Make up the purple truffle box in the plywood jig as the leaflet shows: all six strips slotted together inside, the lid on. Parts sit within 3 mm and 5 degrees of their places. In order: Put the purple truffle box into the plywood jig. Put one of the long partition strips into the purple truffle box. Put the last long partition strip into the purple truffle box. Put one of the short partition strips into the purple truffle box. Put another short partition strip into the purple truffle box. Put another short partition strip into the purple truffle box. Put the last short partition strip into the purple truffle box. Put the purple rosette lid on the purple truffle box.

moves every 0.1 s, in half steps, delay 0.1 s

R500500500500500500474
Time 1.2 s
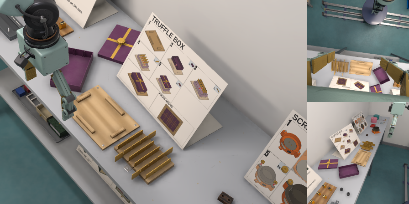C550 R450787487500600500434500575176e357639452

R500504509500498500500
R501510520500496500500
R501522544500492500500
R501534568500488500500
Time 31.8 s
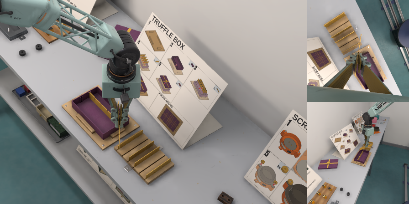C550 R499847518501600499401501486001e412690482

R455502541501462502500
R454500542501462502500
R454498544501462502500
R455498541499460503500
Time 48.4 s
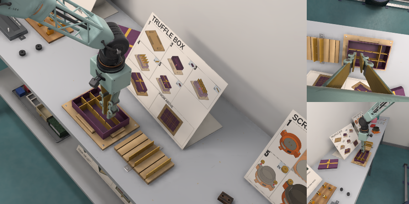C550 R496853526499600500435499576014e415696485

R576508417
R576506417
R571508422
R564506434
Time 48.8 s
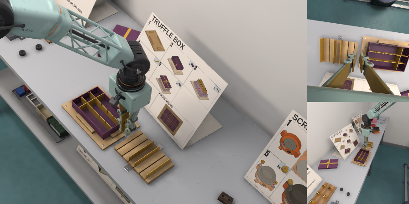C550 R512855509498600500435499576014e424702474

R550504447
R534504464
R519502480
hold
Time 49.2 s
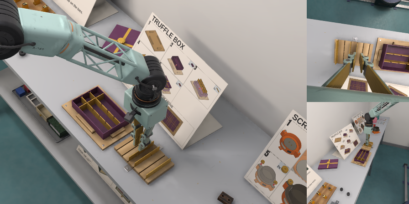C550 R521856499499600501435499576014e428706469

hold
hold
hold
R500512500
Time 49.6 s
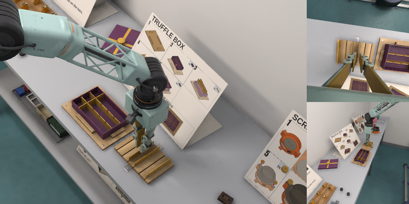C550 R521856498500600500435500576014e428706470

R500526500
R501534502
R500530500
R500516500
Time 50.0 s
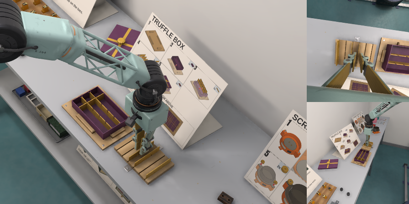C550 R522861498500600500435500576014e429709470

hold
hold
R500498500500500500486
R500500500
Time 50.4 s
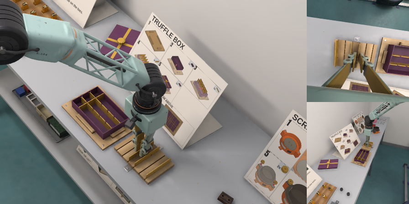C550 R521862498500600500435500576014e429709470

hold
hold
hold
hold
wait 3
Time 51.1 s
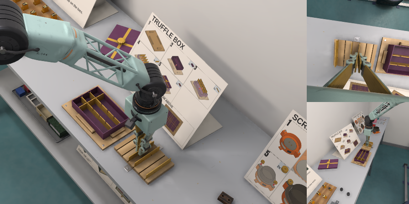C550 R521862498500600500435500576001e429710470

hold
R500498500
R500486500
R500470500
R497448504
